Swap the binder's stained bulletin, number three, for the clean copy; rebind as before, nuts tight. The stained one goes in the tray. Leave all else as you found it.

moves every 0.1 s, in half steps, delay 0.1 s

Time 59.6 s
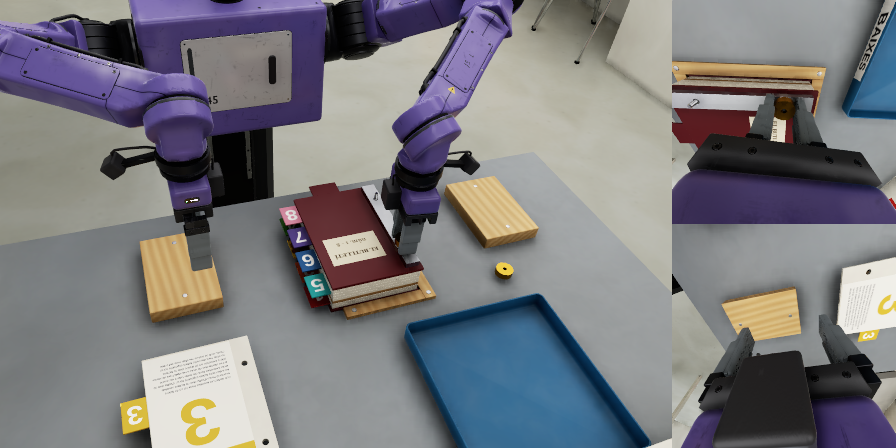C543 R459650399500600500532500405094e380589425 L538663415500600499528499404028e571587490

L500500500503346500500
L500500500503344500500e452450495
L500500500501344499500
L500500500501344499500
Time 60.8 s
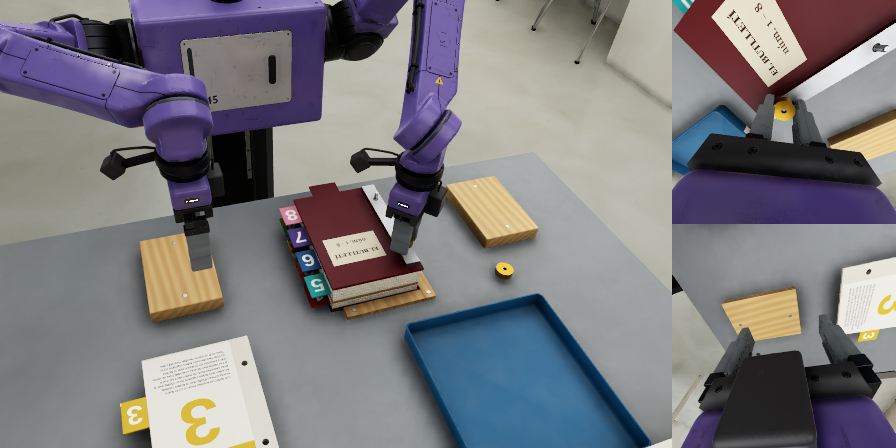C543 R459650398500600500532500405094e380589425 L538663415499600500536501593028e544566487

L503500500501390499500
hold
hold
hold
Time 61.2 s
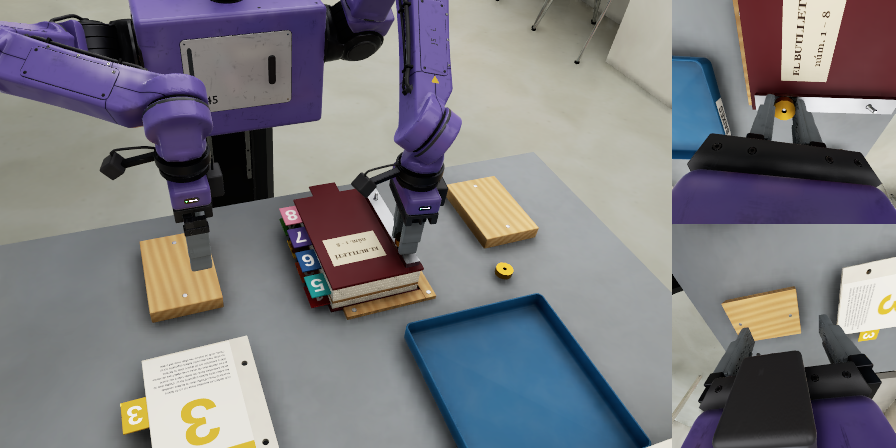C543 R459650399500600500532500405094e380589425 L539663415499600500481500598027e534564486

hold
hold
L500500500500546500513e528504505
L500500500500592500500
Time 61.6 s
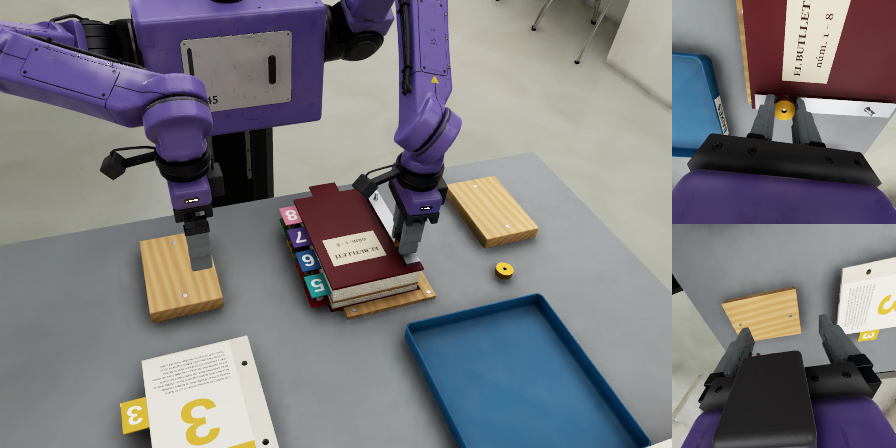C543 R459650399500600500532500405094e380589425 L539663415499600500479500598027e534564486

L500500500500630500500e571518513
L500500500499646499500
L500500500499652499500
L500498500500654500500e578534511
